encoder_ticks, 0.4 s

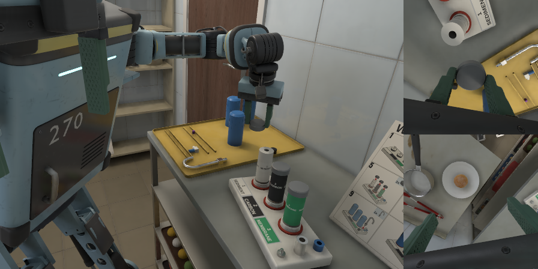R joints 15 134 31 119 140 -87 41, 320 -290 431, 0 0 -100, 0 100 0, 110. L joints 102 56 -78 114 -96 105 -41, 441 302 212, 2 16 -99, -99 13 0, 45. Torso joints 472. Base. Camera 500 -466 536, -25 86 -44, 95 30 4
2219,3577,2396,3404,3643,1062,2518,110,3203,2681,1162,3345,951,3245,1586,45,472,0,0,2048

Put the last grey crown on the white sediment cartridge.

2219,3578,2397,3404,3645,1062,2519,110,3228,2566,1080,3255,925,3195,1590,35,472,0,0,2048
